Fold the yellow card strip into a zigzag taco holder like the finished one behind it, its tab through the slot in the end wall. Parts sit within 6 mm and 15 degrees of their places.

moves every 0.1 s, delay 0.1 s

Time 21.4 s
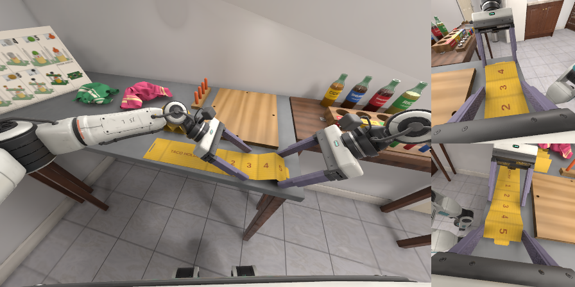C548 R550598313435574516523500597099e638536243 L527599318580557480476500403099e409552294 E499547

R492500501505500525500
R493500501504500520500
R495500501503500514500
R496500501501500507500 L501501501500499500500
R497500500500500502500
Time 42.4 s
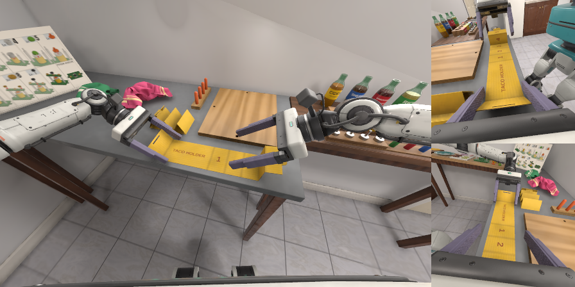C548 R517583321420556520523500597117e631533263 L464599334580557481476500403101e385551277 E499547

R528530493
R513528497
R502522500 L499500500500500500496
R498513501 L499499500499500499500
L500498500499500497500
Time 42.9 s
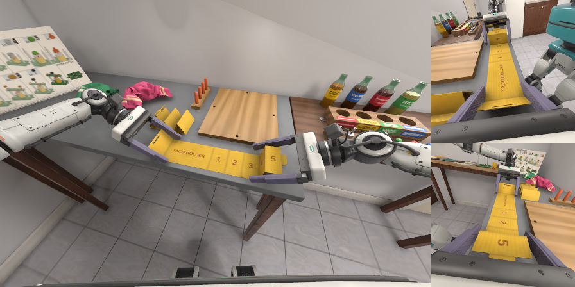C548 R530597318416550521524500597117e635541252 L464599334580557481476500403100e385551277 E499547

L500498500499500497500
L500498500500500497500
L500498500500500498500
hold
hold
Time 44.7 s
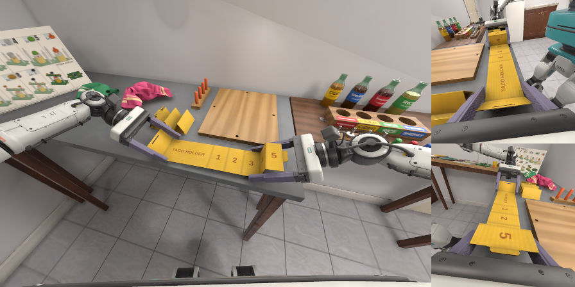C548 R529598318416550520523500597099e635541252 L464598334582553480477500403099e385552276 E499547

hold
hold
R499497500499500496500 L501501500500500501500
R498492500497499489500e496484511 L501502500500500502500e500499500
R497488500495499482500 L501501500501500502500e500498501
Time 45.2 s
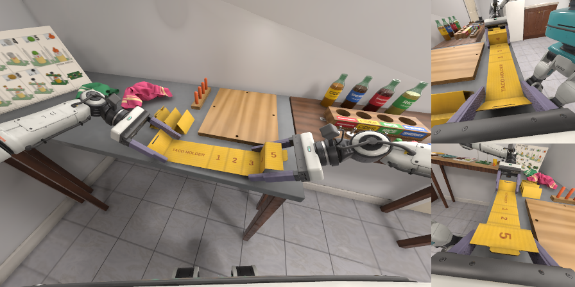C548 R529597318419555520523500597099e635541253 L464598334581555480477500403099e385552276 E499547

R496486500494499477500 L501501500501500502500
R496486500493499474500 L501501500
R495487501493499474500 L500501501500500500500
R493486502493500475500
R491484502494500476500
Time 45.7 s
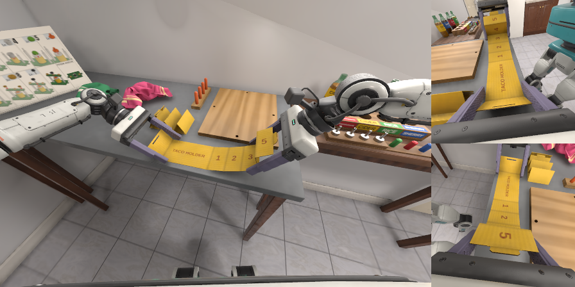C548 R527589319452587512524500597099e626523269 L464599334579558481477500403099e385551276 E499547

R488484503495499480500 L501500500
R485485504496499486500
R482486504497500491500
R480489504498500493500e465483515
R478493505498500492500e461485515
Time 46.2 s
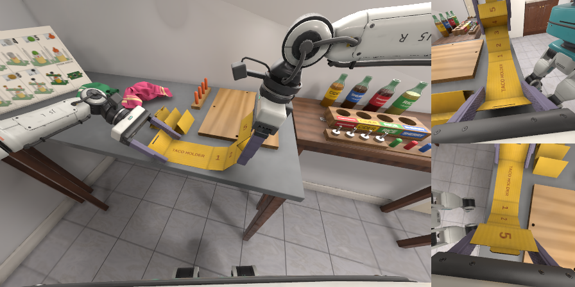C548 R520581321481598505523500597099e602506286 L464599334579558481477500403099e385551277 E499547

R478496506497500490500e456488516
R478498506497500489500
R479502505497500489500
R480505504497500490500
R483506504498500491500
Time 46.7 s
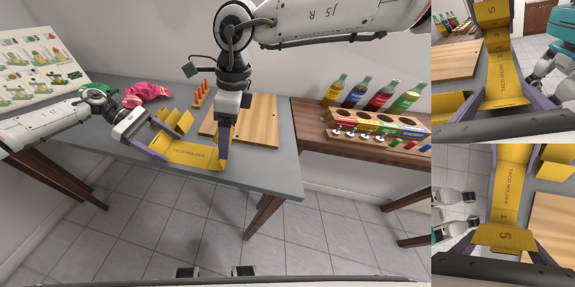C548 R508580323503600500523500597099e577500294 L464599334579558481477500403099e385551277 E499547

R487501503498500494500
R490491503
R489483503500500500500
R484480504
R479483505
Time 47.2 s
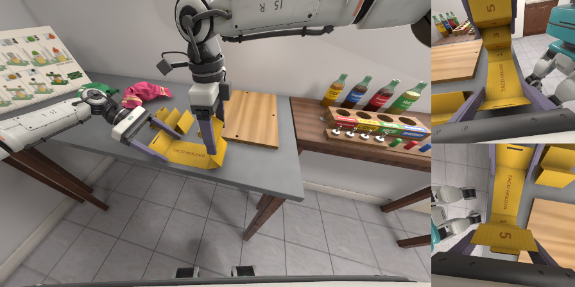C548 R501576325511599498523500597099e562500296 L464599334580557481477500403099e385551277 E499547

R477488505
R478494505
R480498505
R491498503
R508496498499500499500
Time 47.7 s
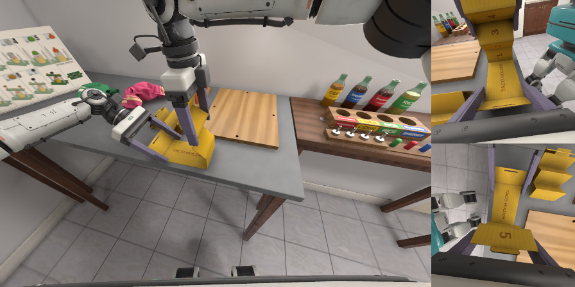C548 R490571328511599498524500597099e550501295 L464599334580557481477500403099e385551277 E499547

R523496495499500499518
R530498493499500498500
R529501493499500498500e523492497
R524504494499500498500
R517504495499500498500
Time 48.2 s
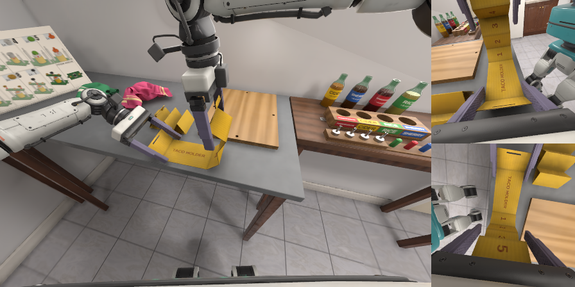C548 R502570325514599497523500597117e559498294 L464599334580557481477500403099e385551277 E499547

hold
R501503500501500504500
R499505501503500512500
R500506501505500521500
R499507500506500527500
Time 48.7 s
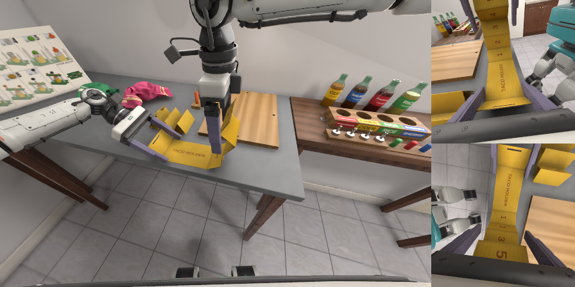C548 R505572324502600500523500597117e569498294 L464599334580557481477500403099e385551276 E499547

R499507500507500529500
R498506500507500529500
R498505500506500530500
R499503500507500530500e557537475
R500503500507500530500
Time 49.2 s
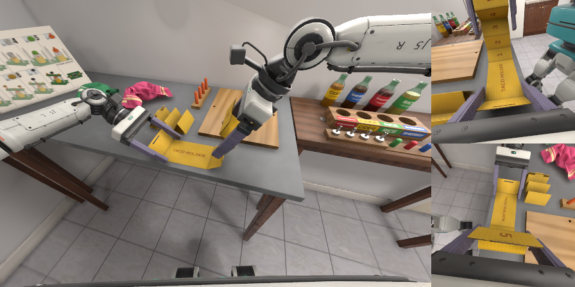C548 R504576324449585512523500597117e604511287 L464599334580557481477500403099e385551276 E499547

R500502499507499530500
R501501500507500529500
R501500500506500527500
R502500500505500522500
R503501501504500516500
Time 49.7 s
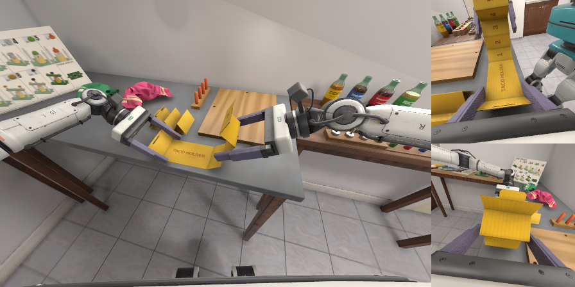C548 R505577324413545520523500597117e626536271 L464599334580557481477500403099e385551277 E499547

R501501500503500510500
R500500500501500505500
hold
hold
R502501499501500504500
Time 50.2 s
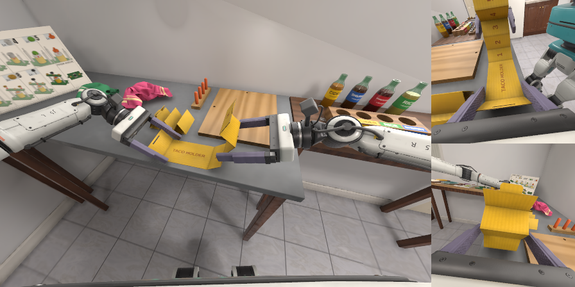C548 R506577324408532522523500597117e629546266 L464599334580557481477500403099e385551277 E499547

R504501498502500509500
R505500499502500509500
R504500499502500507493
R502500500502500504500
R501500500501500502493
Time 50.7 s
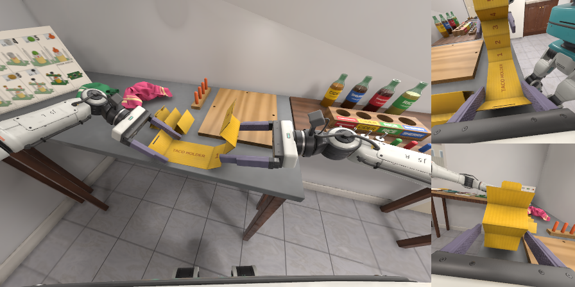C548 R508577323405520523523500597117e630554261 L464599334580557481477500403099e385551277 E499547

hold
R499500500500500500493
hold
R500500500500500500493
hold
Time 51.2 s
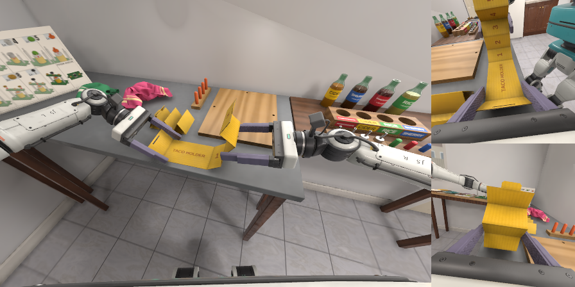C548 R507577323404518523523500597099e630556261 L464599334580557481477500403099e385551277 E499547

R500500500500500500493
hold
R499500500499500499493
R494499501499500496500
R487498503498500493500
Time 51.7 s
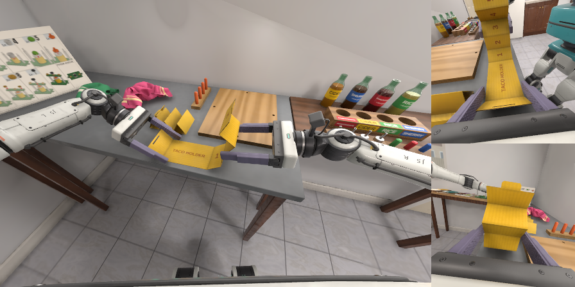C548 R507577323405520523523500597099e630555261 L464599334580557481477500403099e385551277 E499547

R480498505497500489500
R475499506496500487500 L500500500
R473502506496500485500e476456538 Le500501500
R473506506495499484500e469452537
R475510506495499483500e461453535
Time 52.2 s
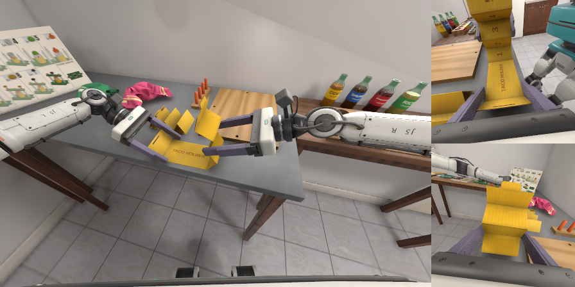C548 R493577327414546521524500597099e618531281 L464599334580558481477500403099e385551276 E499547

R476515506495499482500
R478520505495500481500
R481523504495500480500
R486526503495500479500
R491529503494500479500
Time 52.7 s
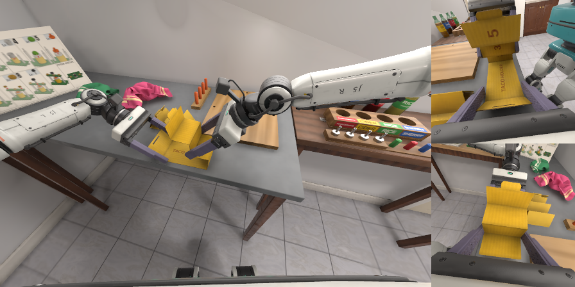C548 R483587329434573516524500597099e597515293 L464599334580557481477500403099e385551276 E499547

R496528501495500480500
R500525500496500483500
R500519500497500489500
R500515500498500494500
R501509500
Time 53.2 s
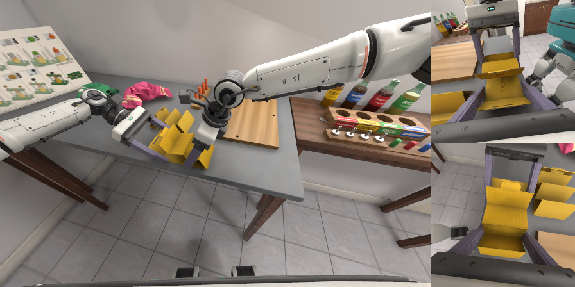C548 R481600330460591510523500597099e575511300 L464599334580557481477500403099e385551276 E499547

R501506500 L500500500500500500518
hold
hold
hold
hold
hold
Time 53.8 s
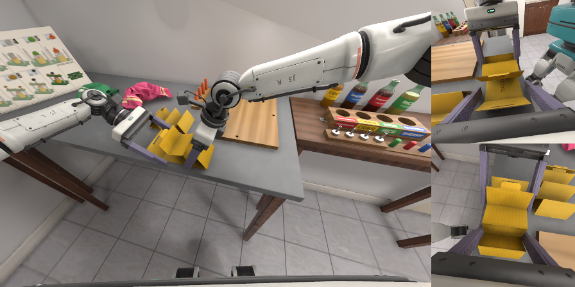C547 R481600330461591510524500597099e573511300 L464599334580557481477500403117e385551277 E499547

L499500501
L493499502
L486498504
L480497506
L476497507
R501506499499500498500 L476497506
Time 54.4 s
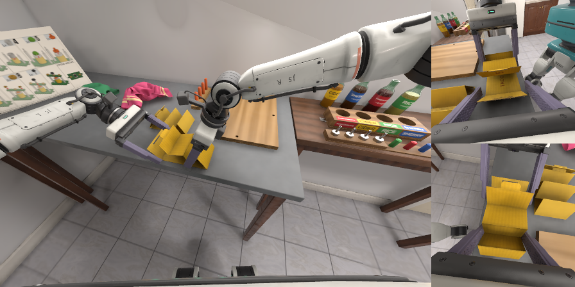C547 R481600330461591510524500597099e573511300 L458598335580557481477500403117e384551276 E499547

R500506499498499494500 L479498505500500500493
R500506499498499492500 L483499505
R500506499498500491500 L487499504499500500493
R500507499498500491500 L493499502499500500493
R500507499498500491500
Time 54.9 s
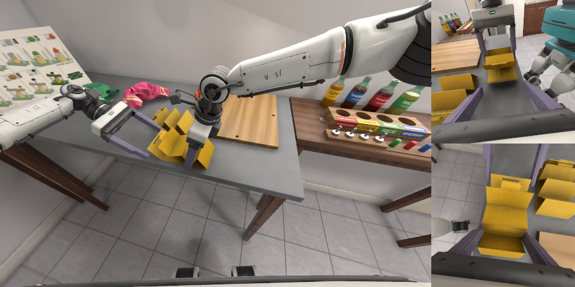C548 R481600330471595507524500597099e566511301 L448597338580557481477500403110e384550276 E499547

R500507499498500493500 L501501500500501501493
R500506499499500495500
L500501501500500500493
hold
L500500500500500500493
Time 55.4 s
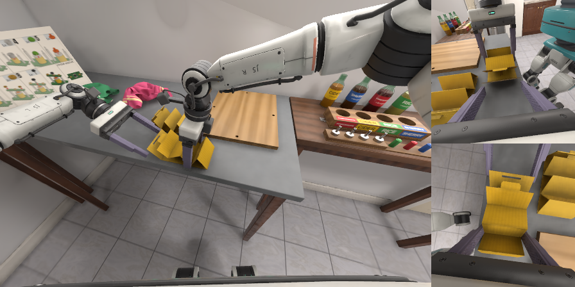C548 R481601330482598504524500597099e559511301 L447597338579557480476500403097e385550277 E499547

hold
L500500500500500500493
hold
L500500501500500500493
hold
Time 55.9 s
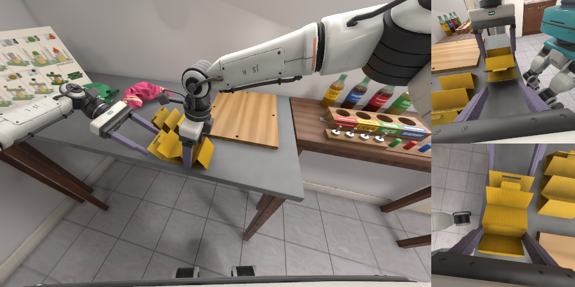C548 R481601330482598504524500597099e559511301 L447597338579557481476500403083e384550277 E499547

L500501500500500500493
L500501500
L500500500500500500493
L500500501
R500506499500499499500 L501499501
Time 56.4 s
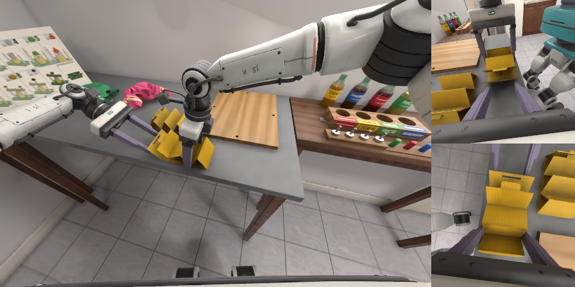C548 R481601330482598504524500597099e559511301 L447597338579558481476500403062e384550277 E499547

R500507499499499497500 L503497500
R500507499499499495500 L504494499
R500507499499499495500 L505493499
R500507499499499497500 L507492499
L508493499
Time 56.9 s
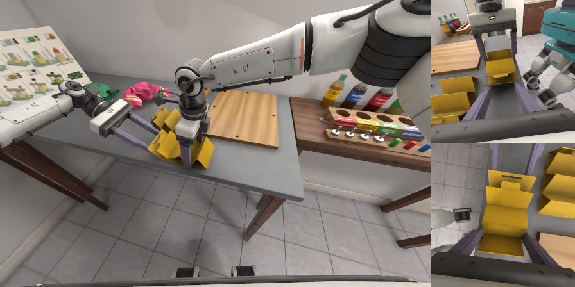C548 R481601330489599503524500597099e554511301 L449594337579558481476500403062e384549276 E499547

L508494498
L508495498
L507497499
L507498499
L506498499
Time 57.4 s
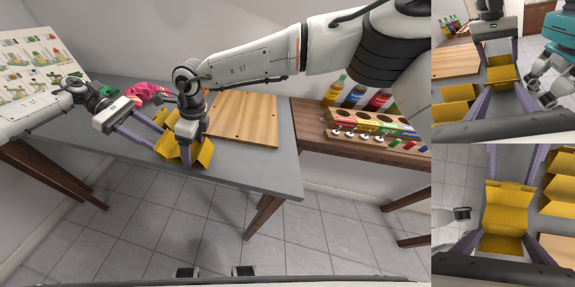C547 R481601330490599502524500597099e553511301 L453591336579558481477500403062e384548276 E499547

hold
hold
hold
R500506499501499502500 L505500499
R500506499501499505500 L509500498
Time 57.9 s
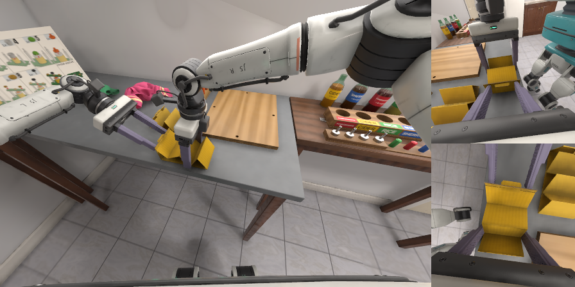C548 R481601330490599503524500597099e553511301 L455591336579558481477500403062e384548276 E499547

R500506499502499506500 L511500498
R500506499502499506500 L512501498
R500505499501499506500 L513502497
R500505499501499506500e511499499 L513503497e501499499
R500505499501499505500e509499499 L512504497e501499500
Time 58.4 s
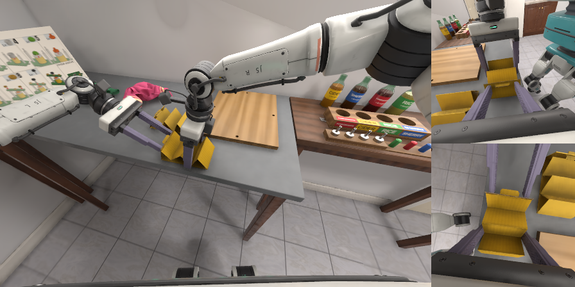C547 R481601330480598505524500597099e560511301 L460591335579558481477500403062e384548276 E499547

R500505499501499504500 L510504498
R500505499501499504500 L508504498
R500505499501500503500 L507504498
hold
hold
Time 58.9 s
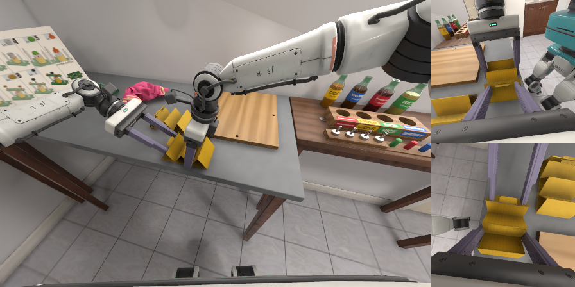C548 R481600330474596506524500597099e564510300 L463592334579558481477500403061e384548277 E499547

R500505499500499501500
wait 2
L498498500
R500505499500499501518 L495496501
L495497502
hold
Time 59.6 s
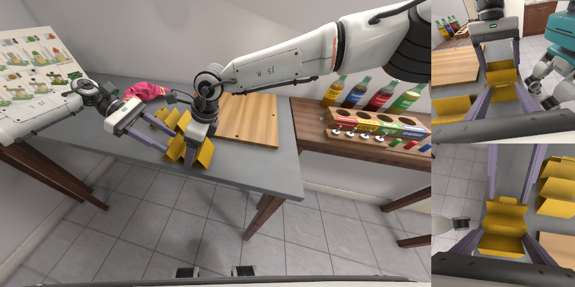C548 R481600330474596506524500597099e564510300 L462591334579558481476500403062e384548276 E499547

hold
hold
hold
R499503497 L498499501
R503492497 L488492503
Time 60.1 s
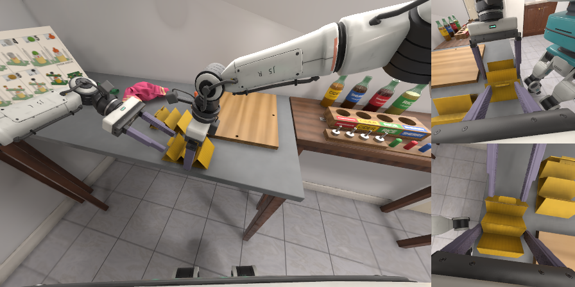C548 R481600330473596506523500597117e565510300 L462591334579558481476500403062e384548276 E499547

R507478497 L477483506500500500540
R510463498 L471474507500500500540
R513458496 L470468507500500500540
R517458495 L473465506500500500540
R520459495 L479466505500500500540
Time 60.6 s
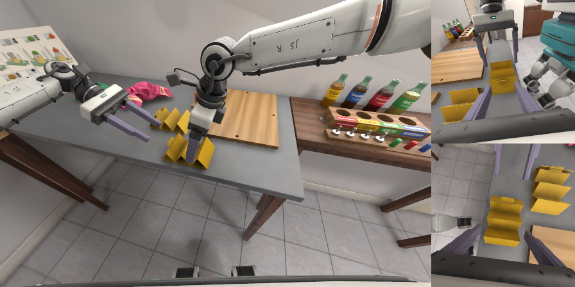C548 R486586329473596506523500597117e571503297 L449580337580557481477500403062e383544276 E499547

R521463495 L486472504500500500539
R520469496e517486487 L491480503
R516477496 L495490501
R511484497
R505492499
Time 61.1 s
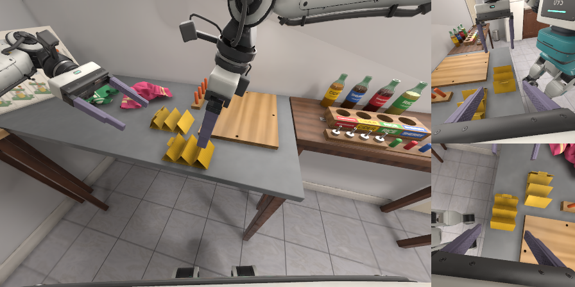C548 R496568326473596506523500597117e582496290 L442567339580557481477500403116e384538278 E499547

R502498500
R500500500
hold
hold
hold
